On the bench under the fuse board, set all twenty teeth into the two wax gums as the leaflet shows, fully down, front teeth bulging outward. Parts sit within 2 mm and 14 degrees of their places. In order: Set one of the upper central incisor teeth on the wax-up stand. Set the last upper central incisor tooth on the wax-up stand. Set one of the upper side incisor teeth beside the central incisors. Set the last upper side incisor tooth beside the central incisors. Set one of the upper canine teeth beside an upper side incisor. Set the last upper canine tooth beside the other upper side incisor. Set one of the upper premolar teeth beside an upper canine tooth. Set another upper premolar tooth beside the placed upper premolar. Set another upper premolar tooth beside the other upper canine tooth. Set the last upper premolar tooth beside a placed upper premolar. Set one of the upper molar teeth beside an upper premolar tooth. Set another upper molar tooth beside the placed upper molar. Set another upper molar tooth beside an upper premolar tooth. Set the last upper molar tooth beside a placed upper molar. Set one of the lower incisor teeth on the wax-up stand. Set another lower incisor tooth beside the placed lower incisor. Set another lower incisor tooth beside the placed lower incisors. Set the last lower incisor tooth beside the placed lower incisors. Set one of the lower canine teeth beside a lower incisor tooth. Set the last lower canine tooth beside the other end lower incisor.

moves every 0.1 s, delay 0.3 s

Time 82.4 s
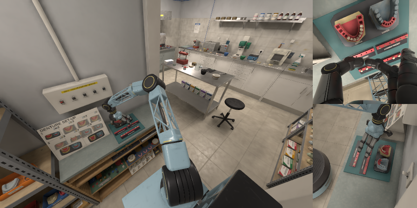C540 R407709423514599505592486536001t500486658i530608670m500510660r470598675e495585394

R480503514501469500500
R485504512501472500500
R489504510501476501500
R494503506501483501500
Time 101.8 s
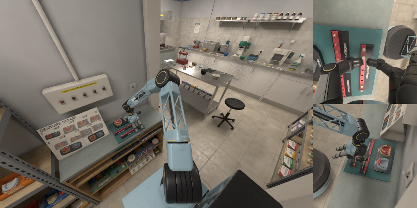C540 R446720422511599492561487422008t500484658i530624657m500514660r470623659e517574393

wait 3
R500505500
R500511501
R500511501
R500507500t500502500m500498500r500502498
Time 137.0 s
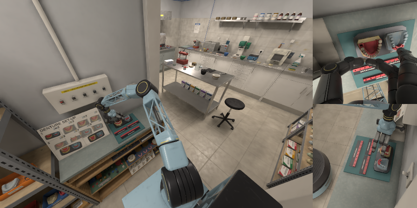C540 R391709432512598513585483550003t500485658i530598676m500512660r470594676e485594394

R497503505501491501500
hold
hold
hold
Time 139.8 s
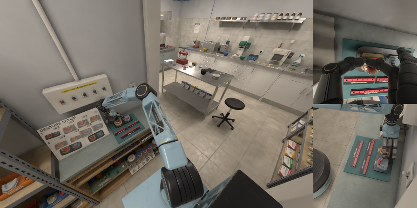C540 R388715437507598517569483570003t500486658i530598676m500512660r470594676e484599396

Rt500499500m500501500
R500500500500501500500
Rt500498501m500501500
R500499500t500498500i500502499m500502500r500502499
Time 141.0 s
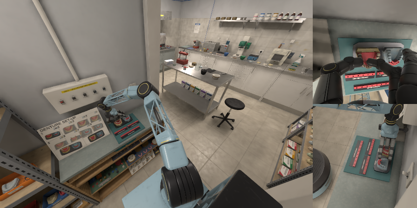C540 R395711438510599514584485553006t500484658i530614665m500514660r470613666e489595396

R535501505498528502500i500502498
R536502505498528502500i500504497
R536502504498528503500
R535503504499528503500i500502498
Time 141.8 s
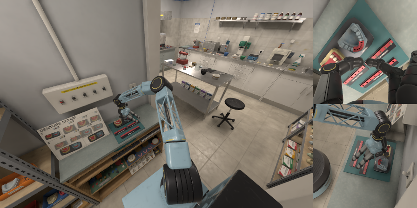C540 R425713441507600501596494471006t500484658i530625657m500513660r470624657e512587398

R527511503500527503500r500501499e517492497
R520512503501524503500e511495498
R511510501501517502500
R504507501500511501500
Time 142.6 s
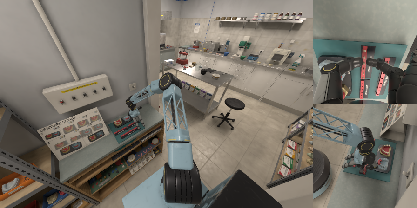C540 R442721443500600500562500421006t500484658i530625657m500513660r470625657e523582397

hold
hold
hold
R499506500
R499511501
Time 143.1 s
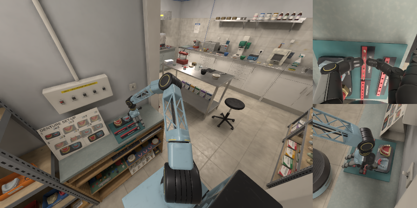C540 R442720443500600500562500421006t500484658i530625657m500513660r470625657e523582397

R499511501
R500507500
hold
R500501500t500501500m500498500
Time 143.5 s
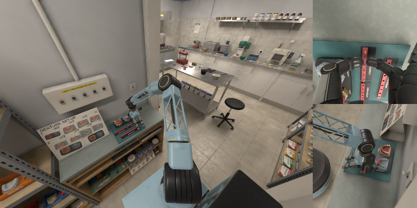C540 R442724443500600500562500421006t500484658i530625657m500513660r470625657e522584398

R500501500500499500500t500505500m500495500
R500501500500498500500
Rm500495500
Rt500499500m500499499
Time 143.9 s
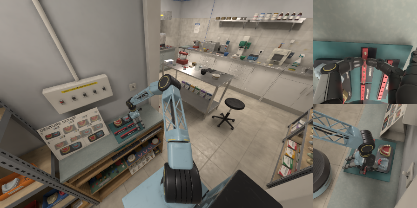C540 R441724443500600500562500422003t500486658i530625657m500511660r470625657e522585398

Rt500502498i500495504m500494497r500496504
Rt500504496i500493506m500491494r500493506
Rt500506496i500493506m500490494r500493506
Ri500492506m500490495r500492506
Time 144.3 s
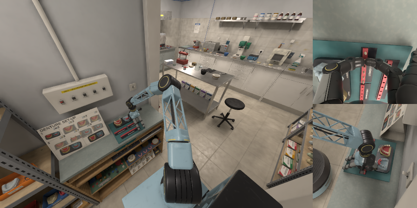C540 R442724443500600500563500423000t500487657i530624657m500509660r470624657e522585398

Rt500506497i500492506r500492506
Ri500492506r500492506
Ri500492505r500492505
R500497500i500492505r500492505
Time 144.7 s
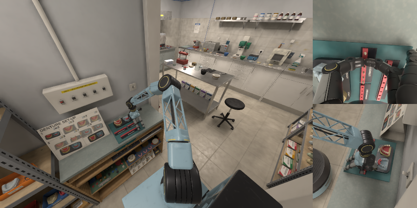C540 R442725443500600500563500422000t500488657i530614665m500508659r470615665e522585398

R500493500i500492505r500492505
R500489500t500507497i500492505r500492505
R499485500500499500500i500493504m500490494r500493504
R491479500500492500500
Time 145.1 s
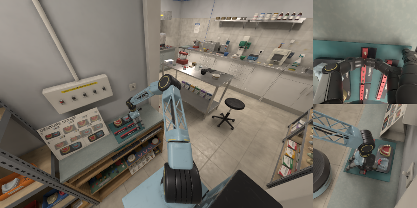C540 R442723443500600500563500422000t500488657i530605671m500508659r470606671e522584397

R481475501500484500500
R467479506500477500500i500498501r500497501
R458485512500474500500
R463495515500475500500
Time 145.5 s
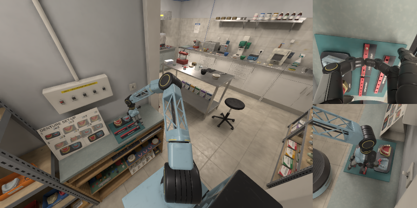C540 R438715443500600500572500431000t500488658i530599675m500508660r470600674e522581396

R475501515500479500500i500498500r500497501
R486503511500486500500
R492502507501492500500
R496501503501496501500i500498501
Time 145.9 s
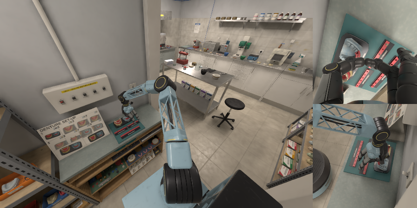C540 R423711449500600499592499461000t500488658i530597676m500508660r470597675e514590399

hold
hold
hold
hold
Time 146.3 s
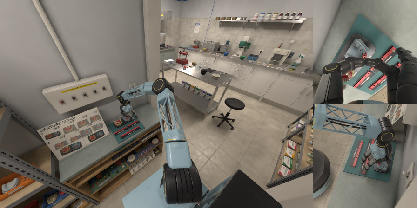C540 R421712451500600500595500468000t500488658i530595676m500508660r470595676e512592400

hold
hold
R500504499
R500507498
R500508499
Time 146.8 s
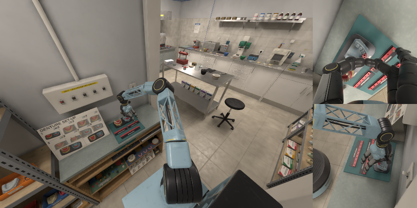C540 R421712451500600500595500468000t500488658i530594677m500508660r470595676e512592400

R500506500
R500504500
R500503500
R500502500
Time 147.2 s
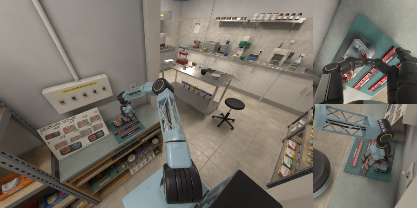C540 R421714451500600500595500468000t500488658i530594677m500508660r470595676e512593400

hold
hold
hold
hold
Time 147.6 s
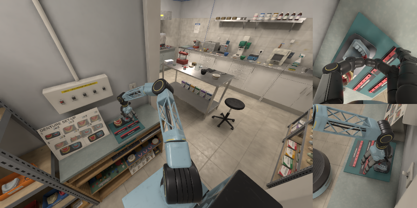C540 R421715451500600500595500468000t500488658i530594677m500508660r470595676e512594400

R500500500500501500500t500503498m500495497
Rt500501500m500499500
R500500500500501500500t500499500m500501500
hold
Rt500498500m500501500
R500499500t500498500m500501500
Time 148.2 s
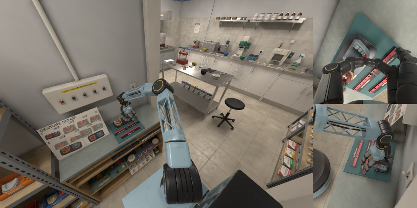C540 R421715451500600500594500467000t500488658i530594677m500509660r470595676e512594400

R500494500t500494500i500502499m500505500r500502499
R502489498500501500500t500498500i500510495m500503500r500510495
R510489492500508500500i500517491r500516491
R520492485500515500500i500517490r500517490
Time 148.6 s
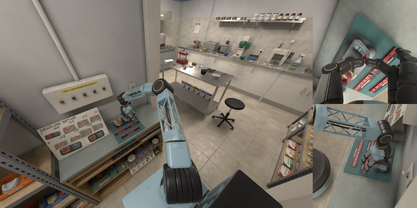C540 R421715451500600500594500466002t500485658i530594676m500511660r470595676e512593400

R529500480500521500500i500516489r500516489
R533509477499524500500i500514489r500513491
R526516481499524500500i500511492r500510492
R517518488500522499500i500507495r500506495
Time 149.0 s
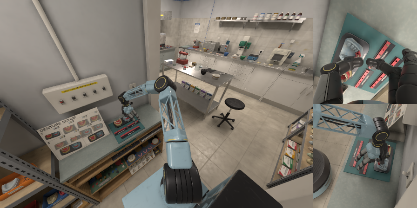C540 R429712445500600501586501448006t500484658i530613666m500513660r470613666e518585398

R507516494500516499500i500503497r500503497
R502511498499510500500r500502498
R501505501499505500500i500501499
R501501501i500503497
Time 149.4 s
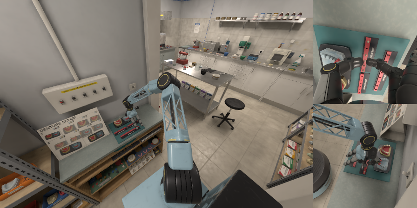C540 R437719439500600501565500424006t500484658i530624657m500513660r470623658e520581396

Ri500503497
Ri500504496
hold
Ri500505496
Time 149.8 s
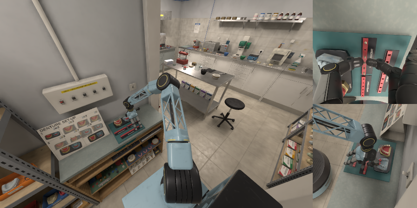C540 R437720439500600500562500421006t500484658i530621660m500513660r470624657e520582397

hold
Ri500504496
Ri500501499
hold
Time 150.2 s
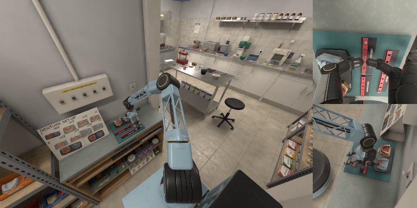C540 R437720439500600500562500421006t500484658i530623658m500513660r470624657e519582397

R500501500
R500506500
R500511500
R500510500
R501506500
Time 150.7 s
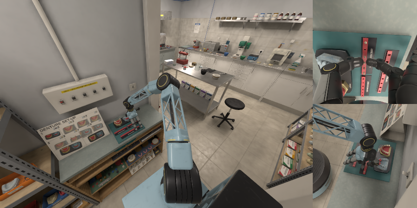C540 R437721439500600500562500421006t500484658i530625657m500513660r470624657e519583397

R501503499
Rt500502500m500498500
R500500500500499500500t500505500m500495500
R500500500500498500500
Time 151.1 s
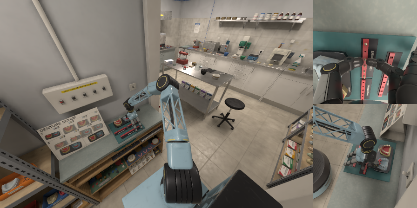C540 R437724439500600500562500421006t500484658i530624657m500513660r470624657e519585398

Rt500504500m500495500
Rt500500499m500499499
Rt500502498i500497503m500495497r500497503
Rt500505496i500493506m500491494r500494505
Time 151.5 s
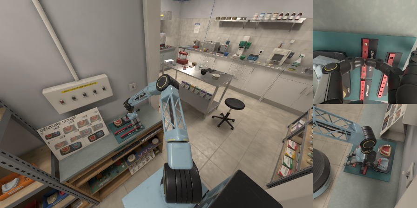C540 R437724439500600500563500422000t500488658i530624657m500510660r470624657e519585398

Rt500506496i500493506m500490494r500493506
Rt500507496i500492506m500489494r500492506
Ri500492506r500492506
Ri500492506r500492506
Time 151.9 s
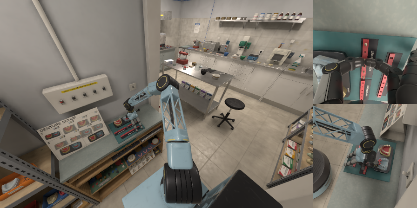C540 R437724439500600500563500423000t500488657i530620661m500508659r470621660e519585398

Ri500492505r500492505
R500497500i500492505r500492505
R500493500i500493504r500492505
R500489500i500492504r500492505
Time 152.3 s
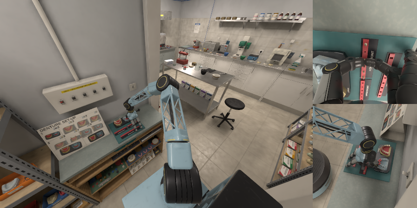C540 R437724439500600500563500423000t500488657i530611668m500508659r470612667e519585398

R499485500i500494503r500492505
R493479501500497500500i500494503r500493504
R485475504500494500500i500494503
R473478510500492500500
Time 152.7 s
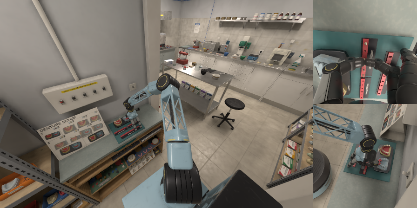C540 R437721439500600500563500423000t500488657i530602673m500508659r470603673e520582397

R465485516500491500500
R469495518500491500500
R478501516500492500500
R488503511500495500500
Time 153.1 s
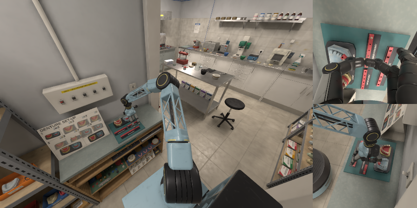C540 R428711442500600500570500429000t500488657i530596676m500508659r470597676e514583397

R494502507501497500500
R497501503
R499500501
hold
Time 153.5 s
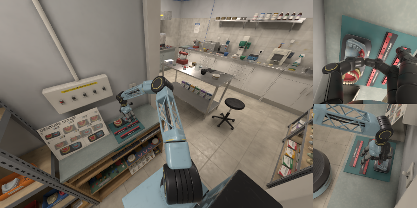C540 R420712448500600499577499436000t500488657i530595676m500508659r470597676e509589398

hold
hold
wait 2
R500504500
R500507500
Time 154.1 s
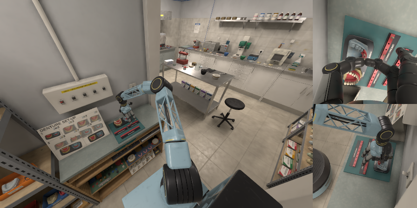C540 R420712449500600500577500437000t500488657i530595676m500508659r470597676e509589398

R500508500
R501505500
R500504500
R500503500
hold
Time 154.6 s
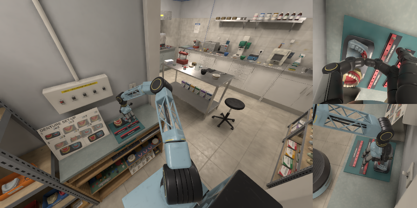C540 R420714449500600500577500437000t500488657i530595676m500508659r470597676e509590399

R500501500
hold
hold
hold
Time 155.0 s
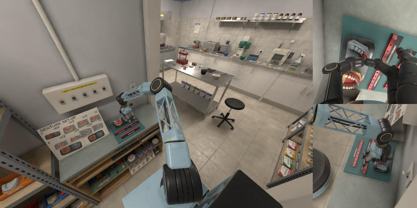C540 R420715449500600500577500437000t500488657i530595676m500508659r470597676e509591399

R500500500500501500500t500503498m500495497
Rt500500499m500499500
R500500500500501500500t500499500m500501500
hold
